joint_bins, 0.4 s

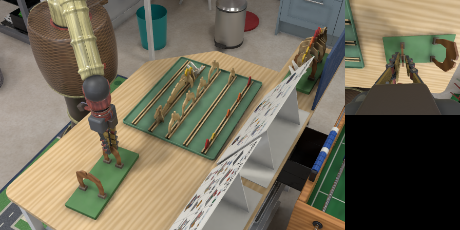R joints 24 37 30 71 0 42 -46, 638 -272 115, -1 1 -100, 36 -93 -1, 16. Torso joints 294. Base. Camera 1472 -710 1171, -53 47 -71, 69 72 -3

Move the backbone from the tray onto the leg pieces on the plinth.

125 108 124 138 128 141 121 31 128 128 128 128
